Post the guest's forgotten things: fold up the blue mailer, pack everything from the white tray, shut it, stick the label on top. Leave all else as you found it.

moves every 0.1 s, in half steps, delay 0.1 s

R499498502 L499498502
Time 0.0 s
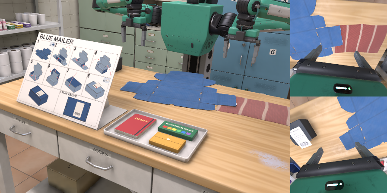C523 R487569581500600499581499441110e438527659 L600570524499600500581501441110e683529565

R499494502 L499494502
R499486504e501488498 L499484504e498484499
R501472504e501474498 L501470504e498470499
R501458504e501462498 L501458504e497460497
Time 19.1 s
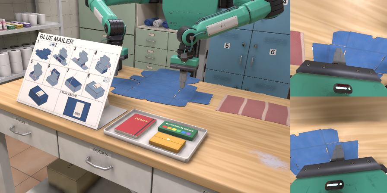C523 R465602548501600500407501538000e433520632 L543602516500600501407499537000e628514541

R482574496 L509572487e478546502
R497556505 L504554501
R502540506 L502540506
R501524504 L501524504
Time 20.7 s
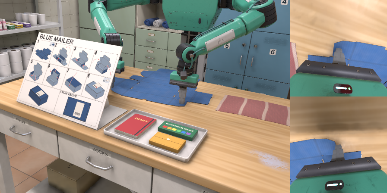C523 R463613545499600501407499537000e437528628 L543616512500600500407500537000e623524542

R544456486
R555464481
R563476479
R570492477
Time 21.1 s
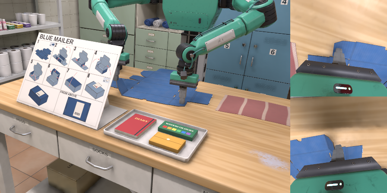C523 R471604542500600500407499537000e439523626 L543616512500600499407500537000e623524542

R560492477
R557504480
R553516481
R540530487
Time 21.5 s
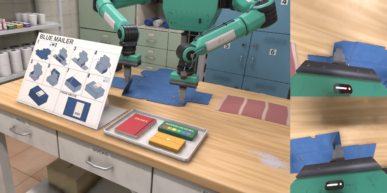C523 R484604537500600500407500537000e445524619 L543616512500600500407500537000e623524542

R526542491 L501510504
R517554495 L503498503
R515556496 L510486499
R508536500 L535486491
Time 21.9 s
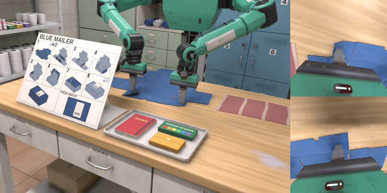C523 R489614535500600501407500537000e451529615 L543616512500600500407500537000e624524542

R505516503 L554494483
L544512486
L517520493e498508501
L494514502
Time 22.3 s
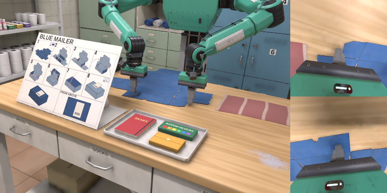C523 R489615534500600500407500537000e452531614 L552616509499600500407499537000e631523542

L485502506
L483502507
L485500506
L491492505
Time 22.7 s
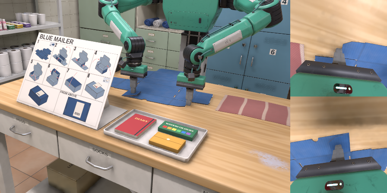C523 R489615534500600500407500537000e453531614 L550617510500600500407500537000e629523542

L489482505
L485468506
L479458508
L470454512
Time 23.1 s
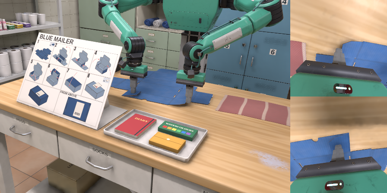C523 R489615534500600500407500537000e453531614 L549613510501600500407501537000e629522542

L461456515
L448462520
L440474523e456490499
L435490526e449496502
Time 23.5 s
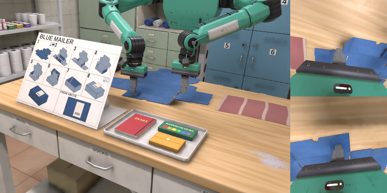C523 R489615534499600500407500537000e453531614 L542603513500600500407500537000e626517541

L438494523e445500503
L442504524500500500500
L449516520
L463530516
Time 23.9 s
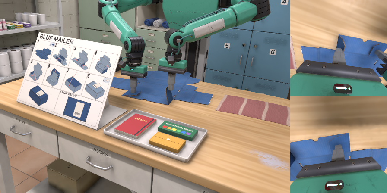C523 R489615534500600500407500537000e453531614 L529604518500600500407500537000e615517542

L476542511
L484554509
L487556506
L493538504
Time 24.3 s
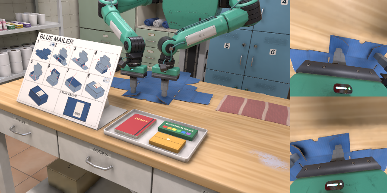C523 R489615534500600500407500537000e453531614 L524613520500600500407500537000e608523544

hold
hold
R500474506 L502478499e501484498
R494430510 L509444502e512460492
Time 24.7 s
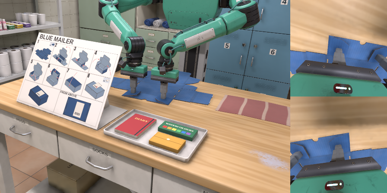C523 R490615534500600500407500537000e453531614 L524615521500600500407500537000e606526544

R484396525 L518418520
R477392554 L530418550
R461428585 L537446581
R441472603e421474582 L538486595e538482496
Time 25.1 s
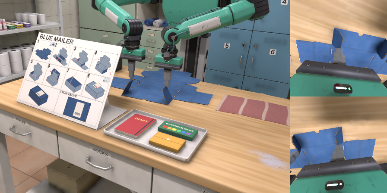C523 R486596541500600499407500537000e444521620 L528600527500600500407500537000e613516542

R416502604e423486591 L534530586e526506497
R402512595 L524558566e508524500
R394516591 L515568539
R399520586 L506560513
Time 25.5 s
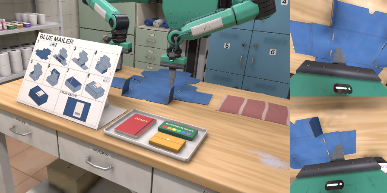C523 R468596563500600500407500537000e428517640 L534608543500600500407500537000e620515541

R414542573e465510576 L503550503
R433570558e479520553 L502542501
R461576533 L500522500
R483570513
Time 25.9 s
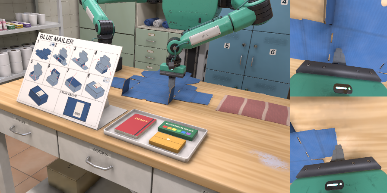C523 R451607577500600500407500537000e419519657 L534616544500600500407500537000e618521542

R496556501
R502544499
R500522500
R502506499
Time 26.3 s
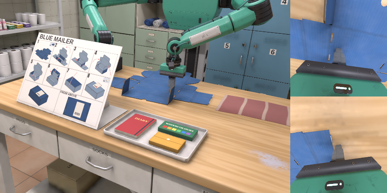C523 R450617578500600500407500537000e420525657 L534616544500600500407500537000e618521542

hold
hold
R511482516500502500500 L513486511500502500500
R527460532 L529466521
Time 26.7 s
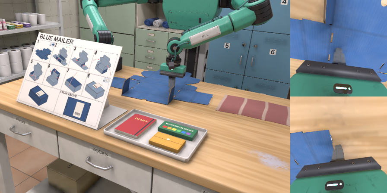C523 R450617578500600500407500537000e420525657 L534616544500600500407500537000e618521542

R560462544500502500500 L556466537501502502500
R591484552 L583484552
R605502552e507506481 L594502555
R602508547e510508475 L591508552e568492506
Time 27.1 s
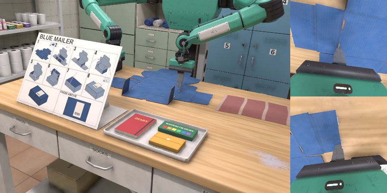C523 R464613587500600500408500538000e418523661 L548612552500600500408500538000e629518541

R581506538e510510477 L572508543e553496506
R558508530 L552508531
R531520516 L528520517
R512528505 L510530508
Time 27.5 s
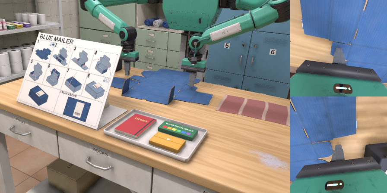C523 R480615594500600500408500538000e420525657 L561614560500600500408500538000e642517542

R501522502 L501522502
hold
R501506502
hold
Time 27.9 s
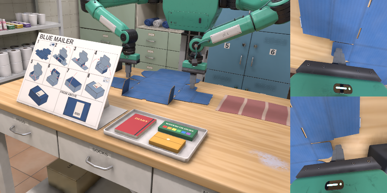C523 R480618594500600500408500538000e421527656 L562617560500600500408500538000e642519542

hold
R508504498 L502512499
R517504493 L504512499
R523502492
R523500492
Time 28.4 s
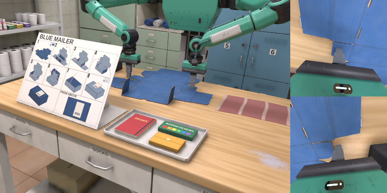C523 R482618594500600500408500538000e421528654 L562617560500600500408500538000e642519542

R515492494
R510482497
R513470494
R517462493
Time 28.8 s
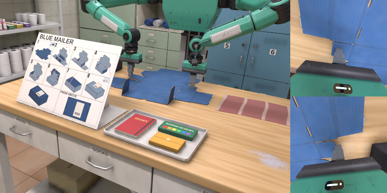C523 R484615593500600501408500539000e422528653 L562617560500600500408500538000e642519543

R525456491
R534456487e510480475
R545462484e515484465
R552470480e521490457
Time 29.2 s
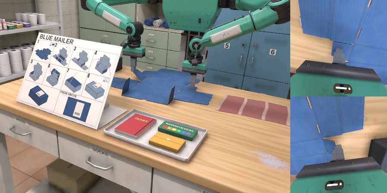C523 R488607591500600501408500539000e423524650 L562617560500600500408500538000e642519543

R558484478
R558492476
R556504478
R552516480
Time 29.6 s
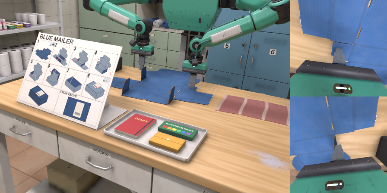C523 R500604586500600500408500538000e428523640 L562617560500600500408500538000e642519543

R541530485
R526542491 L503510497
R519554495 L509498495
R515556496 L519486493
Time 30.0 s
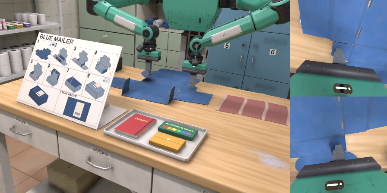C523 R507611583500600501408500538000e434528633 L562617560500600500408499538000e642519543

R510536499 L539486485
R505514503498500501500e505502495 L555494481
R501514504 L543512484
L517520493
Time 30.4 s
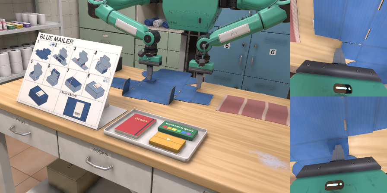C523 R509616582500600499408500538000e436532631 L571615556500600500408500538000e650517544

L496514501
L485502506
L481502507
L481500507
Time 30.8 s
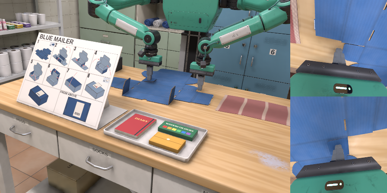C523 R509616582500600499408500538000e436531631 L570617556500600500408500538000e651518544

L485492506
L487482506e489486497
L483468507e493482498
L477460508e495480497
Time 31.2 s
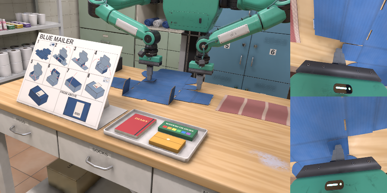C523 R509616582499600500408500538000e436531631 L570615556501600500408501538000e649517544

L468456513
L459456515
L448462520
L440474523
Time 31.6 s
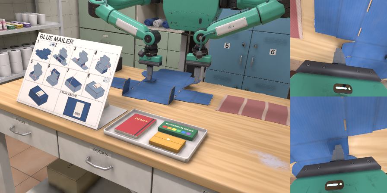C523 R509616582499600500408499538000e436531631 L565606558502600500408502538000e647512543

L435488526
L440496525
L444504524
L450514522e439510496
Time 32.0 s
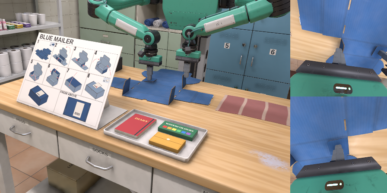C523 R509616582500600499408500538000e436531631 L552604564500600500408500539000e636512541

L461528517
L474540511
L484552509
L488556508
